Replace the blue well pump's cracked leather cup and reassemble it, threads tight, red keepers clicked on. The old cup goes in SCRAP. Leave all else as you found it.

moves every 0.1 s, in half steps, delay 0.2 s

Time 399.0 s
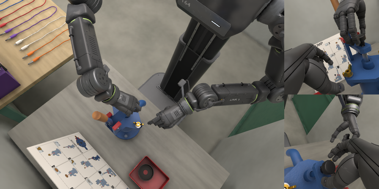C567 R502670310500600500598500480042t511512604i520567605m505568605r491534555l482533550e465616383 L528677301449586501564537567030t512490605i512431606m505463562r491467555l482467550e640652327

hold
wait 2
R501498504t500503500i500497500m500497500
Rt500505500i500495500m500495500
Rt500505500i500495500m500495500
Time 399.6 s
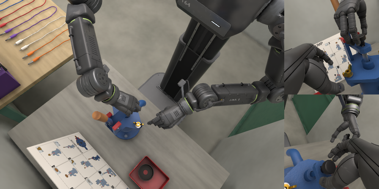C567 R502670310500600500598500480043t512511604i520567605m505568605r491534555l482533550e465616383 L528677301449586501564537567030t512490605i512431606m505463562r491467555l482467550e640652327

Rt500505500i500495500m500495500
Ri500495500m500495500
Rt500503500i500495500m500495500
Rt500503500i500495500m500495500
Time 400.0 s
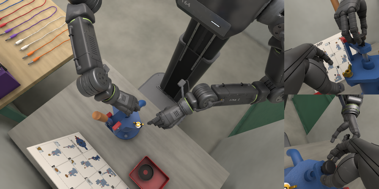C567 R502670310500600500598500480032t512517604i520561605m505562605r491534555l482533550e465616384 L528677301449586501564537567030t512490605i512431606m505463562r491467555l482467550e640652327

R500498500t500504500i500495500m500500499
Ri500494500m500501500
Rt500504500i500500499
Rt501509498i499494498m500493498r500500499l500500499
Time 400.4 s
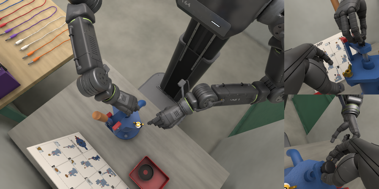C567 R502670310500600500598500480025t513520604i520556606m505560605r491534555l482533550e465616383 L528677301449586501564537567030t512490605i512431606m505463562r491467555l482467550e640652327

Rt502518494i498489496m500489496r500500497l500500498
Rt501515495m500490497l501500498
Rt501517495i498488497m500490497l501501498
R502498502500508500500t501519494i498488497r500500498l501501498
R500498502500544500500r500500498
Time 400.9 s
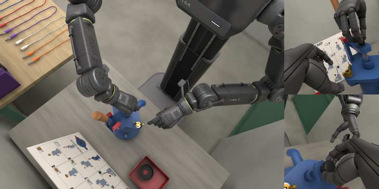C567 R502670310500600500598500480021t513522604i520556605m505557605r491534553l482533548e465616383 L528677301449586501564537567030t512490605i512431606m505463562r491467555l482467550e640652327

R500500502500588502500r500500498l500500498
R500500502500622502500t502521493i498488496m499490496r500500498l500500498
R499500504500636500500t502523491i498486495m499488495r500500498
R499500504498640498500t502526490i498484495m499487495r500501498l500500498
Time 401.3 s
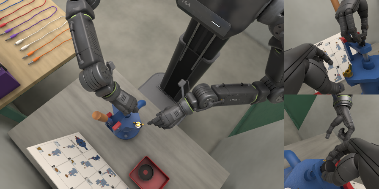C567 R502670310498600501584502446021t513523604i520556605m505557605r492534550l482534545e462616390 L528677301449586501564537567030t512490605i512431606m505463562r491467555l482467550e640652327

R500500502496642497500t502527489i498483494m500486494r500501498
R500498500496644499500l500501499
R500498500494638501500i497484494r500501499l500501499
R498496502494602501500
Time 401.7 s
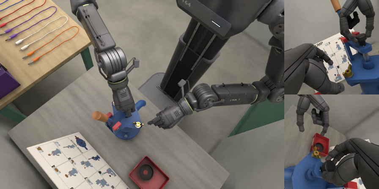C567 R502670310500600502521502402020t512523604i522555605m505558605r492535548l482534544e462620398 L528677301449586501564537567030t512490605i512431606m505463562r491467555l482467550e640652327

R496496501496560501500
Rt508527489i496486495r500501499
hold
Rt510527489
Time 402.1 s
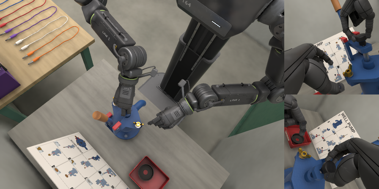C567 R503670310500600500477500403020t508523604i521553605m505558605r492536547l482535543e467628397 L529677301449586501564537567030t512490605i512431606m505463562r491467555l482467550e640652327

hold
Rt505515496i498493498m500492498 L502496500502500500500
Rt499500500i500499500m501500500 L505490495506500501500
R497484504t499499500i500501500m500501500 L511478484512502500500
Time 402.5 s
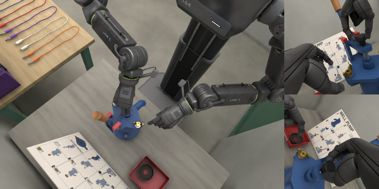C567 R503670310500600500477500403020t510523604i521554605m505558605r492536547l482535543e467628397 L529677301449586501564537567030t512490605i512431606m505463562r491467555l482467550e640652327

R495462505t499499500i500501500m500502500 L518464471522504500500
R489450518495504493500t499499499i500501499m499502499 L524452460531506500500
R477454536488512486500t500498500i500502500m500503500e476480553 L531442451537506499500
R464470554484520477500t501492500i500509500m500508500r500500501l500498502 L534438449539506499500
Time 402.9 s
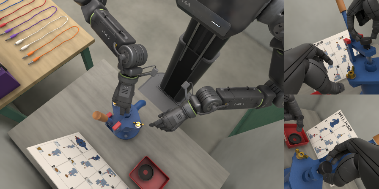C567 R501665310500600499476500403024t509521604i521556605m506560605r492536547l482535543e466626397 L531672297449585511565530570030t512490605i512431606m505463562r491467555l482467550e643647318

R455484567481524472500t503487500i499514500m500513500r500498505l500498505 L531438451539506499500
R450490572479526470500t503489500m500509500r500499504l500499503 L526448458535506498500
R450494574477526469500m500504500r500497504l501500502 L520460469527504499500
R450496574477526469500r500498503l501500501 L514474480516502499500
